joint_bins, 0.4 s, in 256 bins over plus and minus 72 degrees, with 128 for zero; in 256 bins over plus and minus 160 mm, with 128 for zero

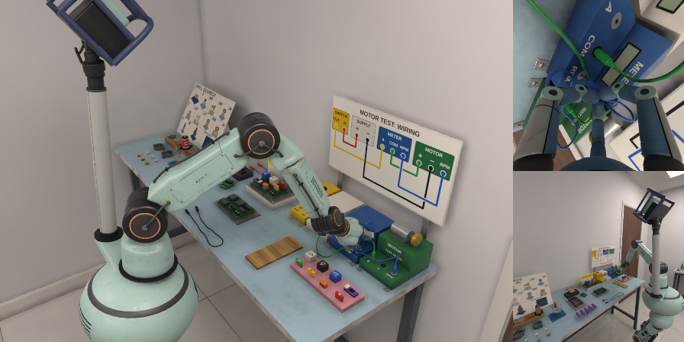R joints 25 46 100 122 29 -147, 634 -203 79, 75 7 -66, 66 9 75, 2, tips 0 -7 129, 10 4 132, -8 4 132. Torso joints 299. Base. Camera -311 -998 998, 48 73 -48, 83 -56 -2

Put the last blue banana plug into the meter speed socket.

128 128 128 128 128 128 0 128 128 128 128 128 128 128 128 128 128 128 128 128
